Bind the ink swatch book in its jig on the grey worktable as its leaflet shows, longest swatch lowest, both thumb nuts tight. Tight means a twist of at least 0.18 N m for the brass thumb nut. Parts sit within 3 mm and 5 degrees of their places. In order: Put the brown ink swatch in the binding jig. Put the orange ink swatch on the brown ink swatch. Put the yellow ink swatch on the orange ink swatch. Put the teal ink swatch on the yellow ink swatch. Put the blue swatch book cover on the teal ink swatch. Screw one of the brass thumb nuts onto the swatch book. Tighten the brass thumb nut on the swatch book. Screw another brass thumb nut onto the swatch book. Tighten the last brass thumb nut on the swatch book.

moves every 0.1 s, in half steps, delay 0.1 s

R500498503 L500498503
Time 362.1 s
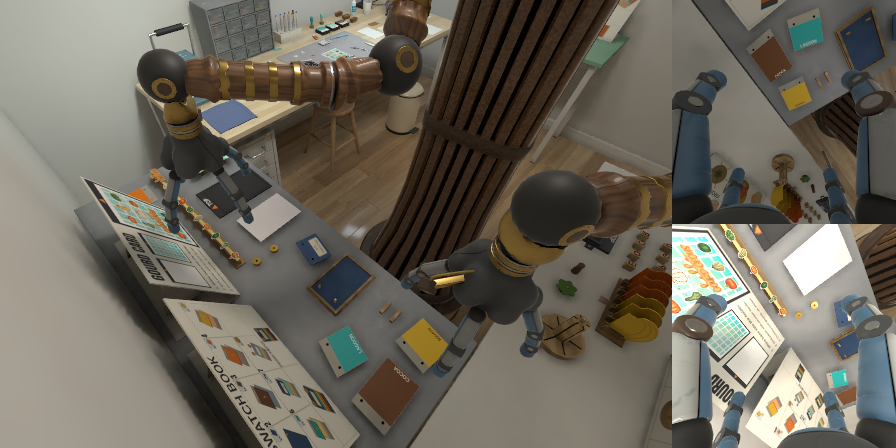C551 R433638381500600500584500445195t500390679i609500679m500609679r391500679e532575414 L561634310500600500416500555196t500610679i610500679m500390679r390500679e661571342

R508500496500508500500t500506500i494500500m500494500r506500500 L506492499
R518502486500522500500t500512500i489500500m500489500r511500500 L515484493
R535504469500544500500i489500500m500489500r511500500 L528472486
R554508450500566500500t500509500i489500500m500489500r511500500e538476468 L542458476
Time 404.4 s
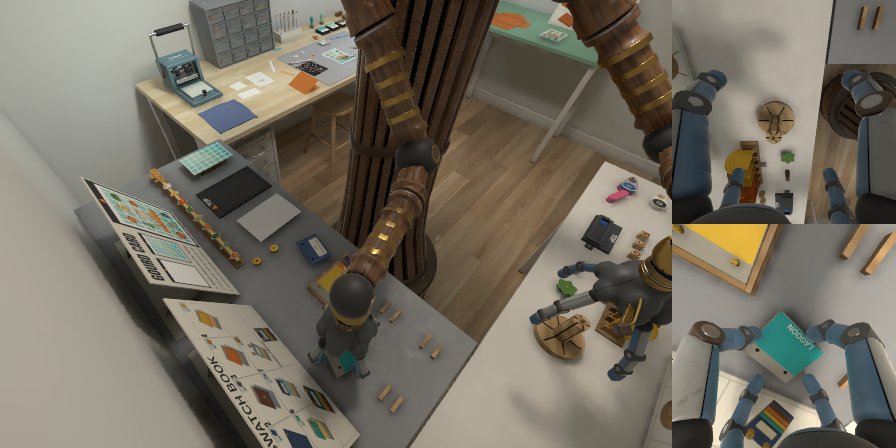C551 R512705318500600501549501413090t500445679i555500679m500555679r445500679e555631413 L639661321500600500400500498196t500610679i610500679m500390679r390500679e697608406

R497512503
R499504503
hold
Rt500504500i497500500m500496500r503500500
Rt500506500i491500500m500494500r509500500
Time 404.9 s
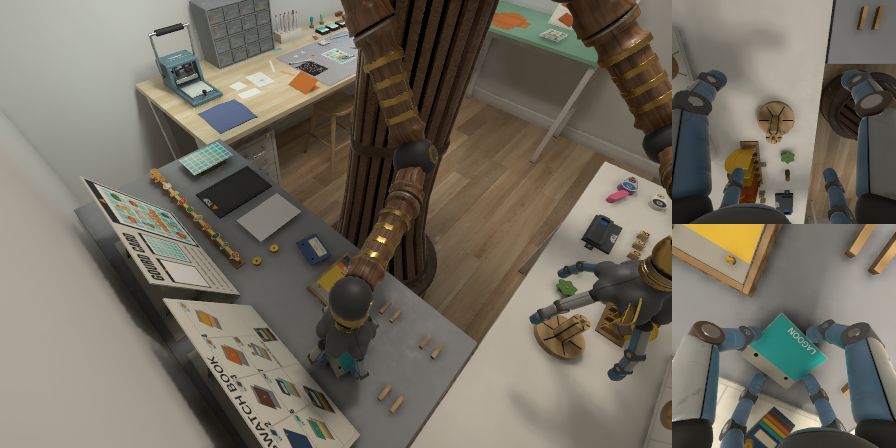C551 R511707318500600500549500413090t500445679i555500679m500555679r445500679e554632413 L639661321500600500400500498196t500610679i610500679m500390679r390500679e697608406

Ri495500500r511500500
Rt500506500i494500500m500494500r505500500
Rt500506500i495500500m500494500r504500500
Rm500494500r501500500
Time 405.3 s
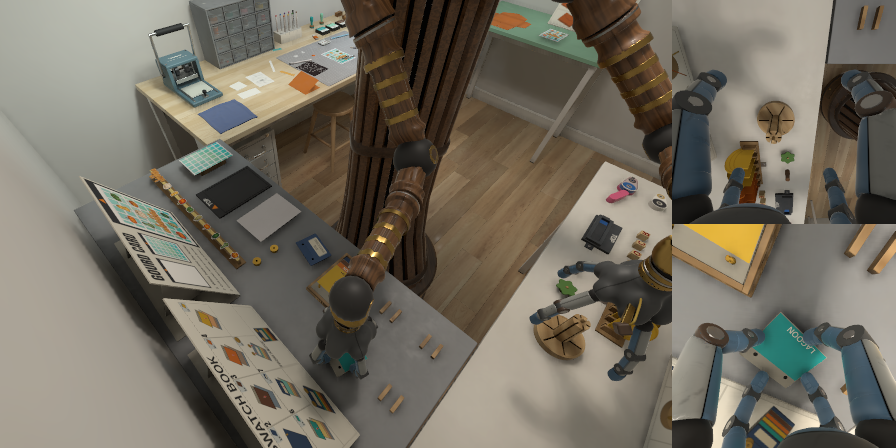C551 R511707318500600500549500413079t500452679i548500679m500550679r453500679e554632413 L639661321500600500400500498196t500610679i610500679m500390679r390500679e697608406

Rt500504498i496500498m500494498r505500498
Rt500505498i495500498m500492497r507500498
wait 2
R498484507
R498466518500498500500
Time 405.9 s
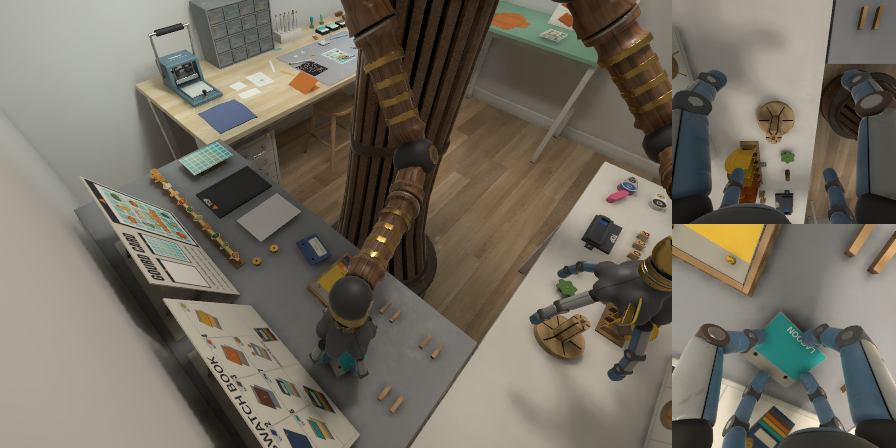C551 R511707318500600500549500413079t500452679i546500679m500550679r454500679e554632413 L639661321500600500400500498196t500610679i610500679m500390679r390500679e697608406

R496458548500492500500e511510532
R494460579500488500500e511524560
R495474598500486500500e499536579
R493490605502484499500e500532583
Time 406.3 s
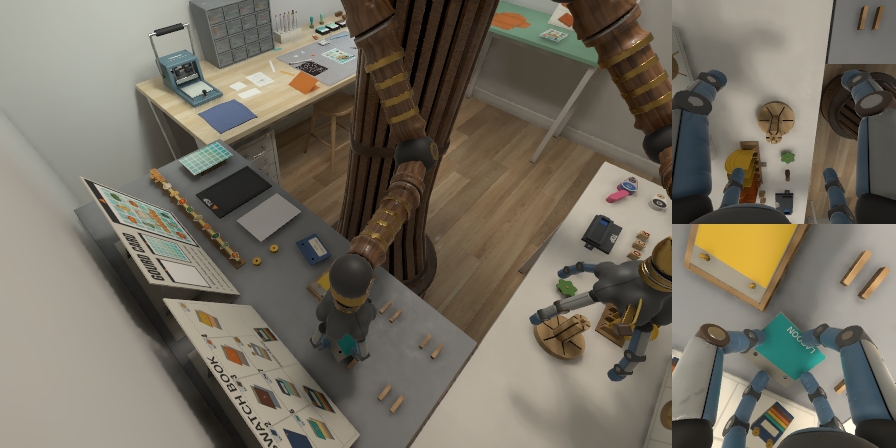C551 R511699328499600499554500416079t500452679i546500679m500550679r454500679e556636423 L639661320500600500400500498196t500610679i610500679m500390679r390500679e697608406

R491498605502482499500e531504568
R492500603504484499500e569474550
R495506606504484499500e565474551
R496510608504484501500e535492568
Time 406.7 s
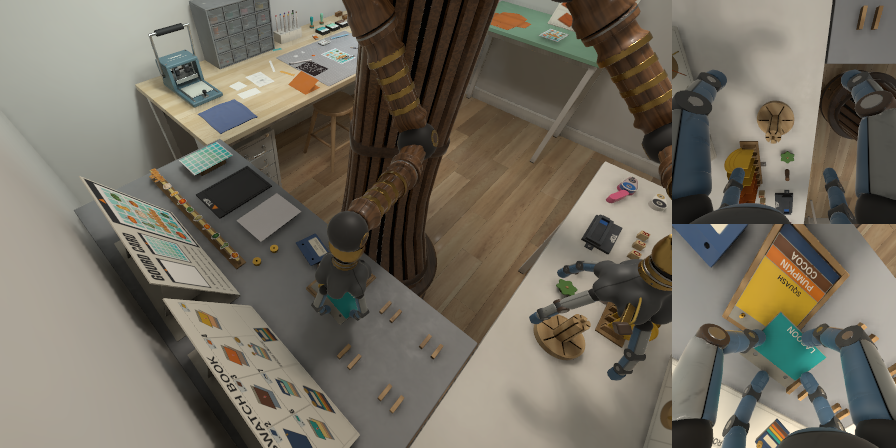C551 R510697350500600498564498423079t500452679i546500679m500550679r454500679e563637440 L639661321500600500400500498196t500610679i610500679m500390679r390500679e697608406

R495516587504486501500e512502562
R495522557504492501500
R497520529504496501500
R497510510
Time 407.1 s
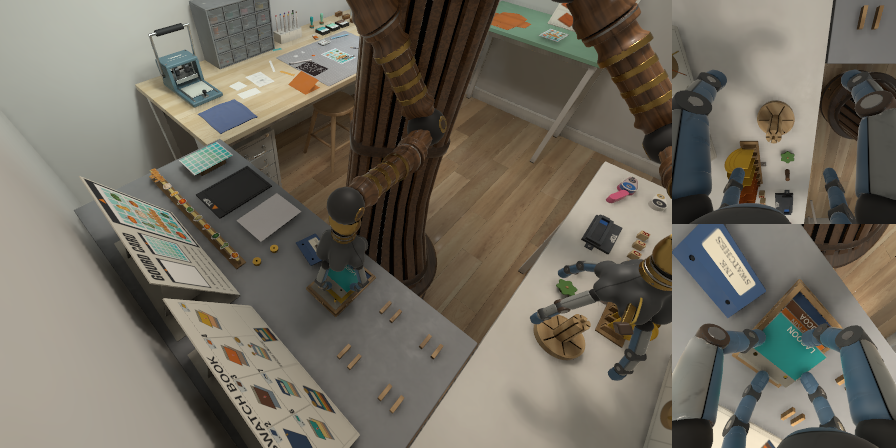C551 R509701368500600499571499430079t500452679i546500679m500550679r454500679e569636454 L639661321500600500400500498196t500610679i610500679m500390679r390500679e697608406

hold
hold
hold
R499498503
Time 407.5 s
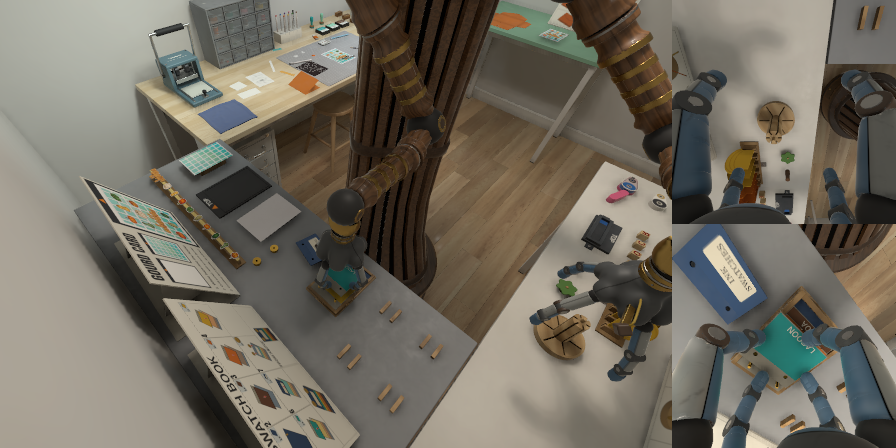C551 R509702369500600500572500430079t500452679i546500679m500550679r454500679e569637455 L639661320500600500400500498196t500610679i610500679m500390679r390500679e697608406

hold
R501500502
R501500502
hold
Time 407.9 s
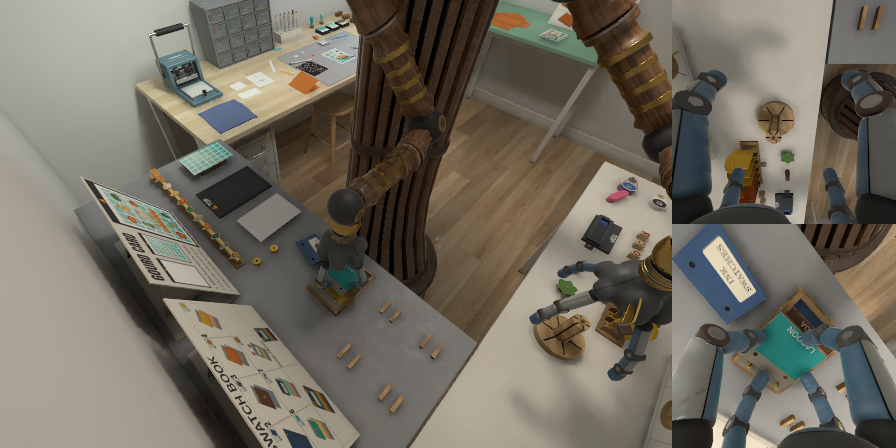C551 R509702369500600500572500430079t500452679i546500679m500550679r454500679e569637455 L639661321500600500400500498196t500610679i610500679m500390679r390500679e697608406

hold
R492498488
R484498472
R480500467
R481500471
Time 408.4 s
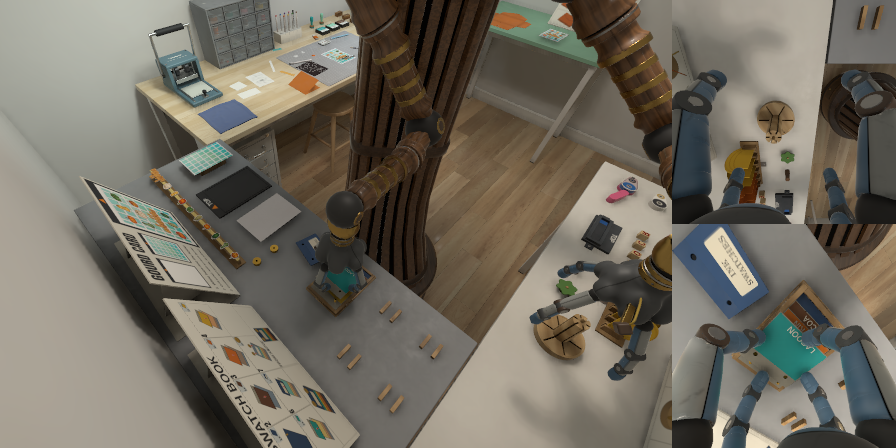C551 R507702365500600500572501430079t500452679i546500679m500550679r454500679e565638450 L639661321500600500400500498196t500610679i610500679m500390679r390500679e697608406

R488502483
R494502496
R499504503
R501508502
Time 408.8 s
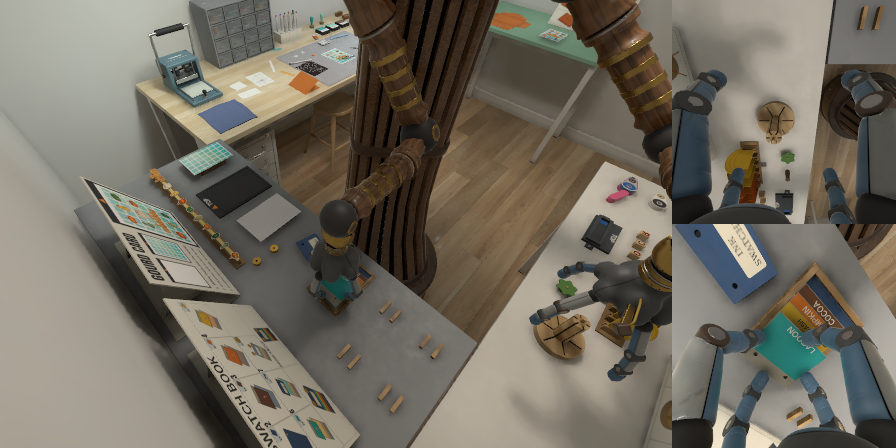C551 R505703362500600501572501430079t500452679i546500679m500550679r454500679e564639448 L639661320500600500400500498196t500610679i610500679m500390679r390500679e697608406

R499510503
R497510503
R496510501
R498506501
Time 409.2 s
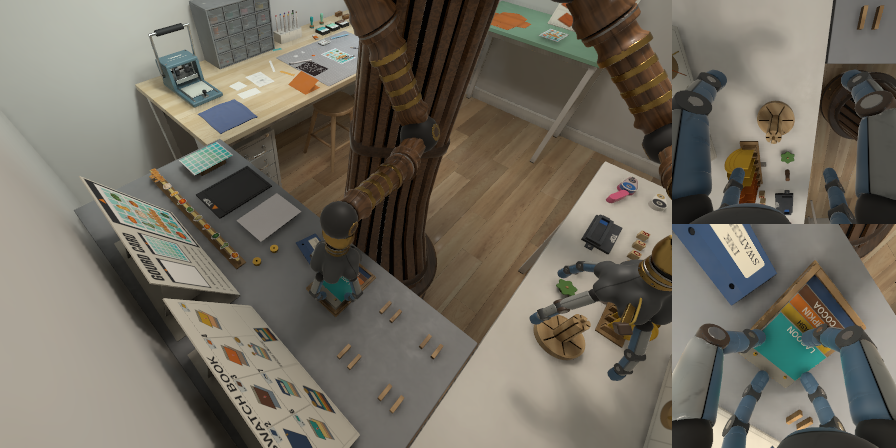C551 R506705362500600500572500430079t500452679i546500679m500550679r454500679e564639448 L639661321500600500400500498196t500610679i610500679m500390679r390500679e697608406

R499504503
hold
hold
hold
